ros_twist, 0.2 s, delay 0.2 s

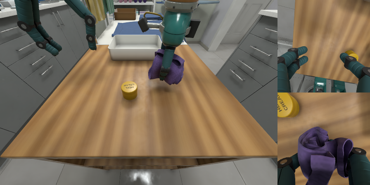R 437 -78 58, 4 1 -100, 97 -25 4, 26, tips 0 -27 146, 12 16 147, -12 16 147. L 423 160 141, 1 -1 -100, 18 -98 1, 69, tips 0 44 146, 12 -42 147, -12 -42 147. Base. Head 0 48. Camera 187 0 231, 67 0 -74, 0 -100 0

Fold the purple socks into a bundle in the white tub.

right_twist: {linear: {x: 0.115, y: 0.023, z: 0.104}, angular: {x: 0.17, y: -0.24, z: -0.92}}
right_gripper: {position: 0.023}
right_thumb: {thumb_x: 0.000, thumb_y: 0.000, thumb_z: 0.000}
right_index: {index_x: 0.000, index_y: 0.000, index_z: 0.000}
right_middle: {middle_x: 0.000, middle_y: 0.000, middle_z: 0.000}
left_twist: {linear: {x: 0.000, y: -0.005, z: 0.001}, angular: {x: 0.00, y: 0.00, z: 0.00}}
left_gripper: {position: 0.072}
left_thumb: {thumb_x: 0.000, thumb_y: 0.000, thumb_z: 0.000}
left_index: {index_x: 0.000, index_y: 0.000, index_z: 0.000}
left_middle: {middle_x: 0.000, middle_y: 0.000, middle_z: 0.000}
cmd_vel: {linear: {x: 0.000, y: 0.000}, angular: {z: 0.00}}
head: {pan: 0.00, tilt: 0.00}
